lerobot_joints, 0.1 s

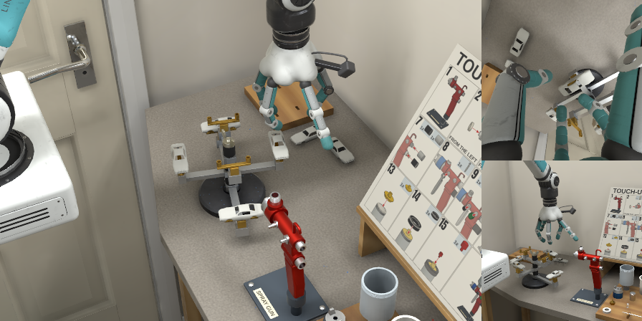R joints 0 26 107 0 46 -165, 571 -1 164, 0 -1 -100, -97 25 0, 54, tips 0 -35 146, 112 -36 130, 21 29 146, -21 28 147, -111 -36 131. Torso joints 759. Base. Camera 68 -989 1030, 28 70 -66, 91 -41 -4
{"j1.pos": 0.1, "j2.pos": 26.2, "j3.pos": 107.4, "j4.pos": -0.4, "j5.pos": 46.4, "j6.pos": -165.1, "grip.pos": 34, "thumb_x.pos": 0.0, "thumb_y.pos": -34.9, "thumb_z.pos": 146.5, "index_x.pos": 111.7, "index_y.pos": -36.3, "index_z.pos": 130.3, "middle_x.pos": 20.7, "middle_y.pos": 28.6, "middle_z.pos": 146.5, "ring_x.pos": -20.9, "ring_y.pos": 28.3, "ring_z.pos": 146.7, "little_x.pos": -111.1, "little_y.pos": -36.1, "little_z.pos": 130.7, "t1.pos": 758.6, "forward.pos": 0.0, "left.pos": 0.0, "turn_left.pos": 0.0}

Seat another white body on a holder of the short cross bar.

{"j1.pos": -1.1, "j2.pos": 35.9, "j3.pos": 98.2, "j4.pos": -0.1, "j5.pos": 46.1, "j6.pos": -163.6, "grip.pos": 35, "thumb_x.pos": 0.0, "thumb_y.pos": -35.1, "thumb_z.pos": 146.5, "index_x.pos": 112.3, "index_y.pos": -36.4, "index_z.pos": 129.8, "middle_x.pos": 20.4, "middle_y.pos": 28.3, "middle_z.pos": 146.4, "ring_x.pos": -21.0, "ring_y.pos": 28.2, "ring_z.pos": 146.7, "little_x.pos": -112.6, "little_y.pos": -36.2, "little_z.pos": 129.9, "t1.pos": 758.6, "forward.pos": 0.1, "left.pos": -0.1, "turn_left.pos": 0.0}
